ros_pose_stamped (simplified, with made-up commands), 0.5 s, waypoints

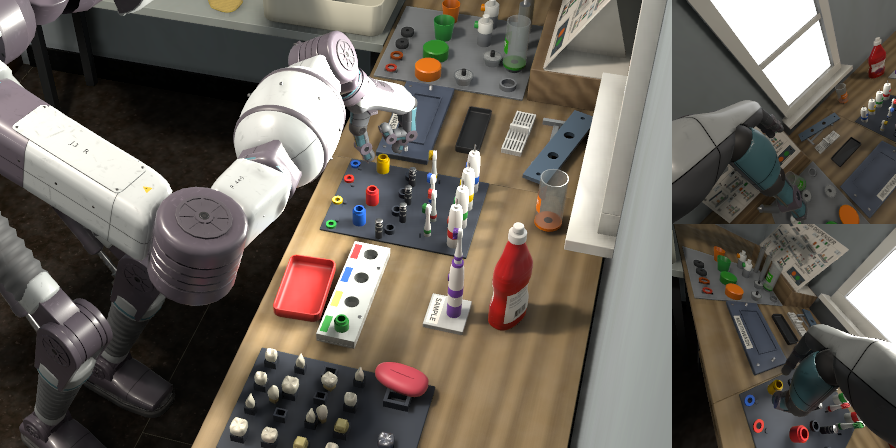R 507 340 53, 0 0 -100, 55 83 -1, 18, tips 22 31 153, 23 85 155, 9 54 93. L 513 653 318, 0 0 -100, -100 0 0, 119, tips 21 13 152, 30 -130 154, 6 -130 154. Camera 1278 -934 1269, -41 60 -68, 83 55 -2
right_pose: {position: {x: 0.5067, y: 0.3405, z: 0.0532}, orientation: {x: -0.288, y: -0.958, z: 0.003, w: 0.001}}
right_gripper: {position: 0.0185}
right_thumb: {thumb_x: 0.0217, thumb_y: 0.0307, thumb_z: 0.1532}
right_index: {index_x: 0.0226, index_y: 0.0847, index_z: 0.1546}
right_middle: {middle_x: 0.0087, middle_y: 0.0545, middle_z: 0.0925}
left_pose: {position: {x: 0.5131, y: 0.6525, z: 0.3176}, orientation: {x: -0.707, y: 0.707, z: 0.000, w: 0.000}}
left_gripper: {position: 0.1190}
left_thumb: {thumb_x: 0.0214, thumb_y: 0.0135, thumb_z: 0.1519}
left_index: {index_x: 0.0299, index_y: -0.1296, index_z: 0.1536}
left_middle: {middle_x: 0.0057, middle_y: -0.1301, middle_z: 0.1545}

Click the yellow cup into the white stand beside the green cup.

right_pose: {position: {x: 0.5065, y: 0.3406, z: 0.0353}, orientation: {x: -0.288, y: -0.958, z: 0.002, w: 0.001}}
right_gripper: {position: 0.0183}
right_thumb: {thumb_x: 0.0216, thumb_y: 0.0302, thumb_z: 0.1532}
right_index: {index_x: 0.0224, index_y: 0.0845, index_z: 0.1545}
right_middle: {middle_x: 0.0087, middle_y: 0.0537, middle_z: 0.0918}
left_pose: {position: {x: 0.5132, y: 0.6525, z: 0.3177}, orientation: {x: -0.707, y: 0.707, z: 0.000, w: 0.000}}
